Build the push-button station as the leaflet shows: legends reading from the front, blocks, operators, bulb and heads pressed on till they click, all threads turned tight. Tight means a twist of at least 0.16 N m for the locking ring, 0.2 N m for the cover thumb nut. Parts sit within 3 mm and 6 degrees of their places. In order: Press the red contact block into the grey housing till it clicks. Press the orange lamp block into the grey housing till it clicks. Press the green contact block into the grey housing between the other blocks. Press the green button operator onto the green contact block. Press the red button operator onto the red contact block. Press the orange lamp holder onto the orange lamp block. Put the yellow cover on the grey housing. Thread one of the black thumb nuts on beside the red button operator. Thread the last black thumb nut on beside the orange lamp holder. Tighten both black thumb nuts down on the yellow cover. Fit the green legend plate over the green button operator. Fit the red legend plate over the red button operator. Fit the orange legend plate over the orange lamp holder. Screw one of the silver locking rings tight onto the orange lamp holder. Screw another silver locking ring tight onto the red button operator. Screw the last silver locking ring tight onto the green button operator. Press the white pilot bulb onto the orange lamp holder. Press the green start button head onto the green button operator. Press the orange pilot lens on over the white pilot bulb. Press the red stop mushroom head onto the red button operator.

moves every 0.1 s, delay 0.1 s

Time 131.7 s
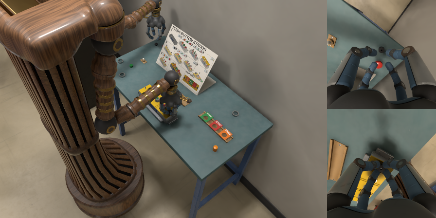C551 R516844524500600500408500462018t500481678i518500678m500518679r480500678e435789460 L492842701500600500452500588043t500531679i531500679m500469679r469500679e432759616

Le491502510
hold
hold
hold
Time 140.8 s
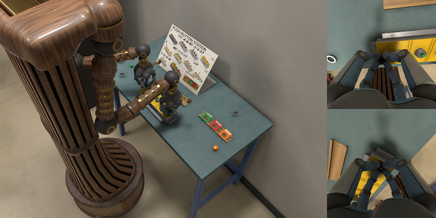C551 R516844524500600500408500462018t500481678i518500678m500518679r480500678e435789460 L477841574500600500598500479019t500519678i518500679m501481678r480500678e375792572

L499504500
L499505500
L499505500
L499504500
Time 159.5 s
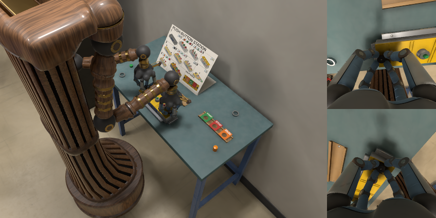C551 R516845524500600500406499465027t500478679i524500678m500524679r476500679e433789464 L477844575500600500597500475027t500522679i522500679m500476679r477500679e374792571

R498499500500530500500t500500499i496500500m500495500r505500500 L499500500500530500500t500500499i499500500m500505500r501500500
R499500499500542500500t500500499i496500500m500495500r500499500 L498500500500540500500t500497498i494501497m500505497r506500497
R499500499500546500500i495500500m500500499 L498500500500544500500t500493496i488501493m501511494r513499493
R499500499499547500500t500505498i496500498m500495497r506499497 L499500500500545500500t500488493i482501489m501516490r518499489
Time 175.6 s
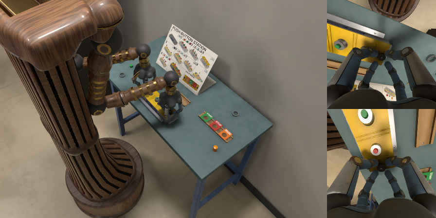C551 R516845524500600501594500467035t500473678i528500678m501527678r472500679e419788489 L477842574499600500404499471035t500528679i528500679m500473678r472500679e375792571

Rt500499501 L499499500500454499500
L499499500500454499500
R499500500500500500500t500498501 L499500500500454500500
Rt500498501 L499500500500454500500
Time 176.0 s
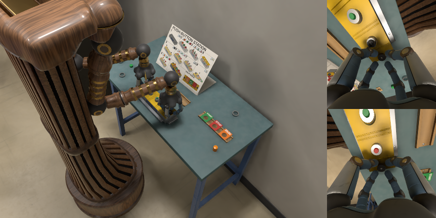C551 R516845524500600501594500467034t500473678i528500678m501527678r472500679e419788488 L477841574500600500447500415035t500528679i528500679m500473678r472500679e375792571

L499499500500454500500
L498499500500454500500
L499500500500454499500
Rt500497502 L499501499500454499500
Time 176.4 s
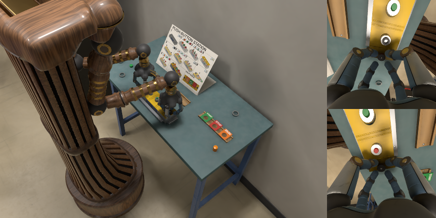C551 R516845524500600501594500467035t500473678i528500678m501527678r472500679e419788488 L477842574500600500516500401035t500528679i528500679m500473678r472500679e375792571

L498503499500454500500
L498505500500459500500
L499505500500467500500
Rt500496501 L499503500500479500500
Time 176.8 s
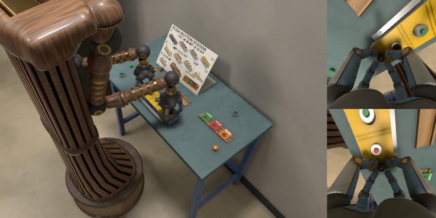C551 R516845524500600501594500467035t500473679i528500678m501527678r472500679e419788488 L477843574500600500573500432035t500528679i528500679m500473678r472500679e375792571

L499501500
L499500500500499499500
Rt500496501
Rt500497501r501500500 L498499500500500500500r501500500
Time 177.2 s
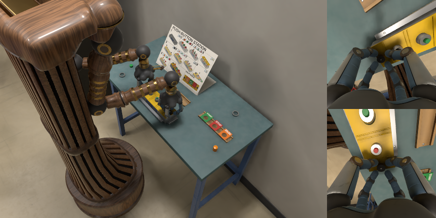C551 R516845524500600501594500467035t500473679i528500678m501527678r472500679e419788488 L477844574501600500581499442035t500528679i528500679m500473678r472500679e374792571

R498500500t500504501i496500501m499496501r505500500 Lt500495500i495500500m500504500r505500500
R498500500500501500500t500504501 L499500500500501500500
R498500500500502500500t500504500i495500500m500495500r505500500 L499500500500502500500t500495500m500504500r505500500
R499500500500503500500t500506500i494499500m500494500r505500500 L499500500500503500500t500495500i495500500m500505500r506500500
R499500499500507500500t500506500i494499500m500494500r505500500 L499500500500507500500t500495500i495500500r506500500
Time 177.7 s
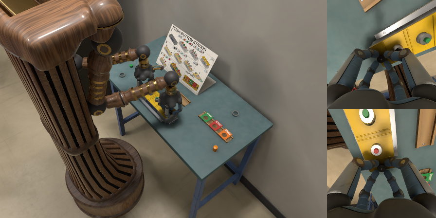C551 R516845524500600501594500466028t500477679i525501679m500524679r476500679e419788489 L477844574500600500581500441027t500523679i523500679m500476679r477500679e374792571

R499500499500513500500t500505500i495500500m500499500r505500500 L499499500500513500500t500495500i495500500m500505500r506500500
R499501500500522500500t500499499i499500499r506500499 L499499500500525500500t500499500i499500500m500501500r502500499
R500501500500532500500t500503498i496501498m500495498r503499499 L499500500500538500500t500495497i492500496m500507496r509500495
R500501499500534500500t500508496i490502495m500488495r509498495 L499500500500541500500t500491494i486500492m500514492r515499491
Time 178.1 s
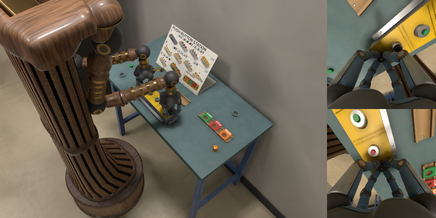C551 R516845524500600501585501447022t500480680i521499680m500522680r481501680e418788490 L477844574500600500565500424021t500520680i521500680m500479680r480500680e374792571

R500501500500529499500t500513494i483503491m500482491r514497492e498499504 L499500500500536500500t500488493i482500489m500518490r519499489
R500500500500526499500t500515493i480503490m500481490r517497490e496498509 L499499500500532500500m500516491
R500500499500527500500i481503490r517496490 L499499500500533500500
R500500499500532500500m500481490e496496517 L500499500500539499500
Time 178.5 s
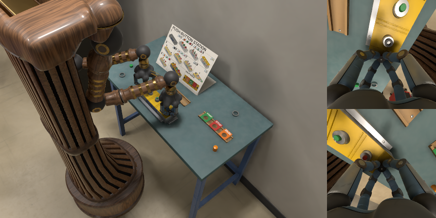C551 R516845524500600501552501415019t500481679i520498679m500519679r482502679e417787494 L477844574500600500513500401019t500518678i519500678m500480678r481501679e374792571

R500500499499534499500i481504490 L499499500500544500500i484501491
R500500500499531499500 L499499499500546500500
R500500499500526500500m494481489r517494490 L499499499500547500500
R500500499500515500500 L499499499500547500500
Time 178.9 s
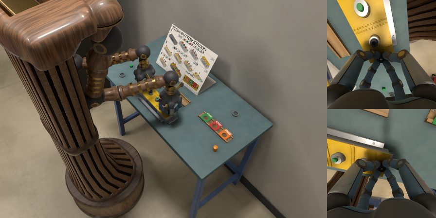C551 R516845524500600500507500400018t500481679i520498679m504519679r482503679e415785501 L477844575500600500450500413019t500518678i519500678m500480678r481500679e374792571

Ri481506489m493481489r517492490 L499499499500546500500
L499499499500546500500
L499499499500547500500
Ri481507489m492481489r517491490 L499499499500547500500
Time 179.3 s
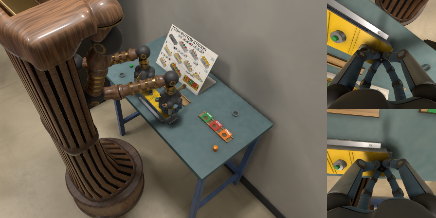C551 R516845524500600500495500400018t500481679i520498679m504519679r482503679e414785503 L477844575500600500405500468019t500518678i519500678m500480678r481500679e374792571

L499499499500546500500
L499499499500546500500m502516491r518498490
L499499499500547500500
Rt501513493i482507490m492481489r517491490 L499499499500547500500
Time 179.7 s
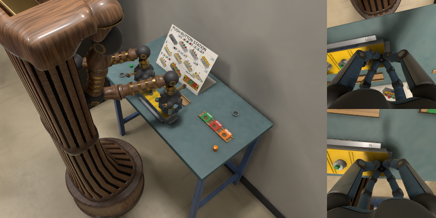C551 R516845524500600500495500400018t500481679i520498679m503519679r482502679e414785503 L477844575500600500408500539019t500518678i519500678m499480678r481501679e374792571

L499499499500546500500
L499499499500541500500i484503491r518497490
L499499499500534500500
Rt501513493i482507490m491481489r517490490 L499499499501522500500i484505491m505516491r518494489
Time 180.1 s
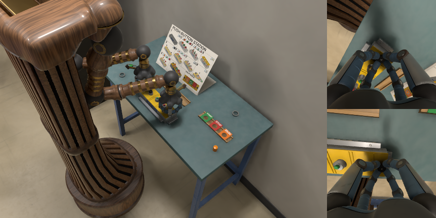C551 R516845524500600500495500400018t500481679i520499679m502519679r482502679e414785503 L477844575500600500453500588019t500519678i519498678m498480678r481502679e375792571

hold
L499499499500502500500i485507491m507516491r519493489
hold
Rt501513493i483504490m494482489r517493490 Li486504492m505515492r518495490
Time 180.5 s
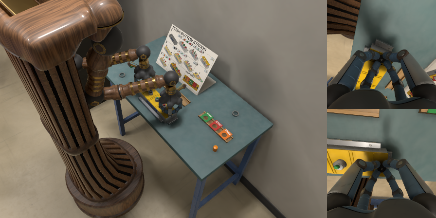C551 R516845524500600500495500400018t500481679i520499679m501519679r481501679e414785503 L477845575500600500471499596019t500519678i519498678m497480678r481503679e374792571

Rt500506497i492503496m496491496r508496496 Lt500495498i493503497m504507497r509496496
R499500499500500500500t500499500i500501500m500500501r500499500 L499498499500500500500t500501500i500499500m499500500r500501500
R499499499500499500500i501500500m500501500r499500500 L499497499500499500500i501500500m500499500r499500500
R499498499500498500500t500499500i502500500m500502500r499500500 L500497499500498500500t500501499i502500499m500498499r499500499
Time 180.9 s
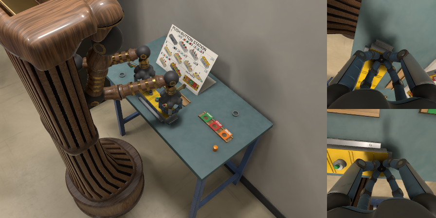C551 R516845524500600500496500400020t500480680i521498680m502520680r480501679e414785502 L477844575500600500470500595021t500520679i520498679m496479679r479503680e374792571

R499496500500495500500t500499499i502501499m499502499r498500499 L500496499500493500500t500502499i502500499m501498499r499499499
R499493500500491500500t500497499i503501499m499503499r497499499 L499495500500487500500t500503500i503500500m501497500r497499500
R499495499500489500500t500492499i507501499m499507499r493499499 L499496500500476500500t500506500i506501501m502495501r494498500
R499500499500489500500t500494500i505501500m499506500r494499500 L499498500500463500500i506502501m502495501
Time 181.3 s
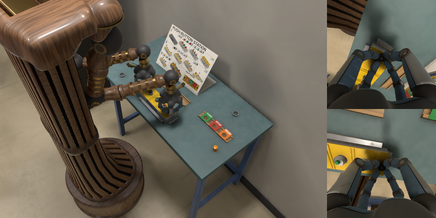C551 R516843524500600500507500400026t500477679i523499679m501522679r478501678e415785501 L477843575500600500455500589027t500523678i522498678m497477678r477503679e375792571

R499504500500488500500 L499499500500456500500r496498500
R499505500500483500500 L499499500500455500500m501498500
R499504499500480500500 L499500500500455500500m501499500
R499502499500487500500 L499502500500454500500
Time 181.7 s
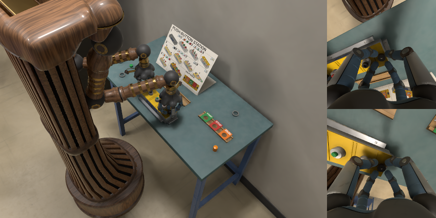C551 R516844524500600500530500404035t500473679i527500679m501527679r473500678e416786498 L477842575499600500409499542035t500527678i527500679m499473679r472500679e375792571

L499504500500455500500
R498501499500499500500 L499504500500461500500
R498501499500500500500t500498501 L499505499500468500500
L499503499500480499500
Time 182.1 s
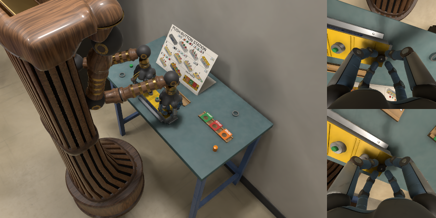C551 R516845524500600501537501407034t500474678i527500679m500528679r473500679e416787496 L477844575499600500402499480035t500527678i527500679m500472679r472500679e375792571

hold
Rt500497501
hold
Rt500499501i499500500m500499500 Li499500500m500501500r502500499
R499502499t500503501i496500500m500495500r504500500 Lt500496500i496500500m500505500r506500499
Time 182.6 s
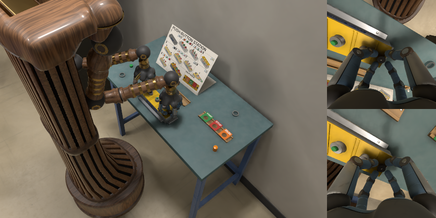C551 R516845524500600501537501407035t500473678i527500679m500528679r473500679e416787496 L477845575500600500405500468035t500527678i527500679m500472679r472500679e374792571

R499502499500502500500 L499500499500501500500r505500500
R500503498499503500500t500504500i495500500m499495500r504500500 L499500499500502500500t500496500i495500500m500505500r504500500
R500503498499503500500t500505500i495500500m499495500r505500500 L500500499500503500500t500496500i495500500m500505500r504500500
R500503498499508500500i495500500m500494500 L500500499500508500500t500496500i495500500m500505500r505500500
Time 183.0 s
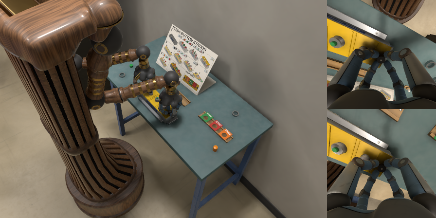C551 R516845524500600501535501406026t500477678i523500679m500523679r476500679e416787497 L477845575500600500404500470026t500523678i523500679m500477679r477500679e374792571

R499501499499514500500t500504500i495500500m500494500r505500500 L500500499500514500500t500496500i495500500m501500500r505500500
R499501499500519500500t500502499i498501499m500497498r502499499e496497512 L499500500500517500500t500499500i497500499m501503499r503499499
R499502499500522500500t500508495i488502493m499487492r512499493 L499500500500519500500t500493496i488501493m502513493r513498493
R499502500499523500500t500515491i480503487m498478485r521498487 L499501500500520500500t500486492i479502487m501523487r522498486
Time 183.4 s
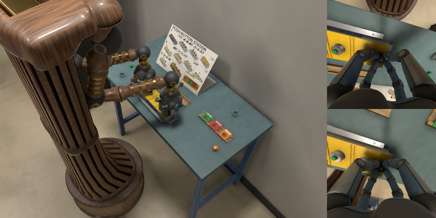C551 R516845524500600501513501401022t500479679i520498679m502521680r479501679e415786500 L477845575500600500400500492023t500521679i521499680m499478679r479502680e374792571

R499501500499523500500t500518490i476503485m495472483r524497485 L499500499500520500500t500483490i474503483m501527483r527496483
R499501499500524500500t500517490i477504486m492472482 L499500499500520500500t500485491m502526484r526494483
R500500499500524499500t500516491i477505486m489472482r521494487 L499499499500520500500i476504485r524493485
R500500499500524499500i477507486m485472483 L499499499500520500500i477506485m505524485r524492485
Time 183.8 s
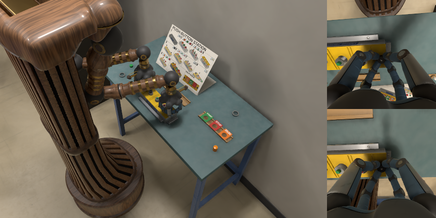C551 R516845524500600500479500402020t500481678i519496678m509521679r482505677e414785504 L477845574500600500403500523018t500518677i518496678m496481678r481504678e374792571

R500500499501524500500i477508486m482472483r521491487 L499499500500520500500i477508486m507524485r524491485
R500500498501520500500t501516491i478509486m480472482r521490487 L499499500500516500500i478510486m509524485r524489485
R499500499500514500500t501516491i480510487m478472482r522487486 L500499499500510500500i478512486r524487485
R498500500500510500500t501515491i482511489m477473482r524485486 L500498499500507500500m511524485r523486485
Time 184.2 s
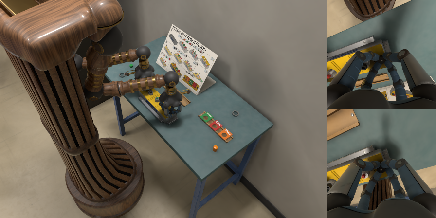C551 R517845524501600500451500413018t500482678i516495677m511520678r480508677e413783510 L477845575500600500412500547017t500518677i517495677m494482677r481506677e374792571

R498500500500509500500t501515491i483513489m476473482r524484486 L500498499500507500500i479513486r523485485
R498500500500509500500t501515491i484514489r524482485 L500499499500508500500i479514487m512523486r524484485
R498500500500509500500t502515491i484515489r524481485 L499498499500508500500
R498500501500509500500t502515491i484516489r524479485 L499498499500505499500t499485491i478515486m513523486r523483485
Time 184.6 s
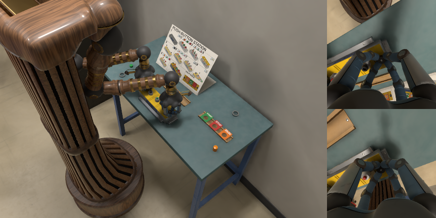C551 R517845523500600500442500419017t500482677i515495676m513519678r480509677e413782512 L477845575499600500417499555017t500519677i517495677m494482677r481505677e375792571

R498500501500509500500t502514492i484517490 Lt499486491i478516486
R497500501501509500500t502514492i484518490m474475483
R498499501501510500500t502514491i484518489r524478485 Lt499485491i478516485m514523485r524483484
R498499501500510500500t502514491 L499499499
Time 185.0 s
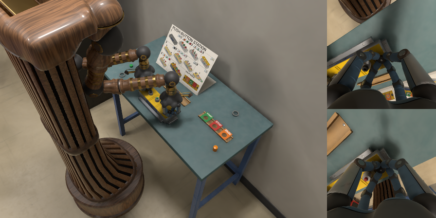C551 R517845523500600500433500426015t500483677i515495676m514517677r480509677e413782514 L477845575500600500418500557018t500519677i518498678m496482677r481502678e374792571

R497500502500509500500t502515491i481515487m488479486
R498500502500509500500t501516491i483506489m493482489r524479485 Lt499485491i477513485m512522486r524490485
R498500502500509500500t501516491
R499500501500509500500
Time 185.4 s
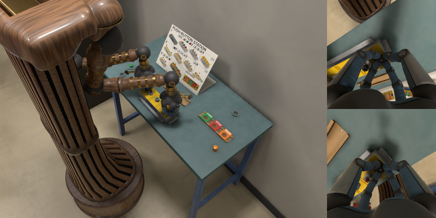C551 R516845523500600500424500435013t500481677i515504676m510513675r480508677e412781517 L477845575500600500418500557018t500519677i519501678m498482677r481498678e374792571

R499500501500509500500 Lt499485491i477510485r523492485
R499500501500509500500
R499500501500509500500t501516491i482506489m490484490
R499500501500507500500
